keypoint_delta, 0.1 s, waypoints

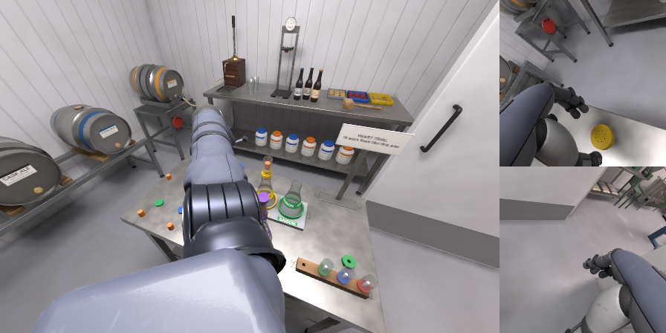R 470 250 -39, 0 100 0, 96 0 27, 96, tips 15 -12 123, 21 106 124, 4 106 125, -13 107 122, -28 104 102. L -139 628 785, 0 100 0, 46 0 -89, 56, tips 15 -12 124, 24 -82 125, 6 -82 126, -10 -40 66, -21 -40 59. Head 75 41. Camera 694, 0 66 76, 100 0 0

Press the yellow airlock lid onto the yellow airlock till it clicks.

R500500500500500500501500498 L500504500497500503502500496t500500500i500500500r500499499l500500499 E499500
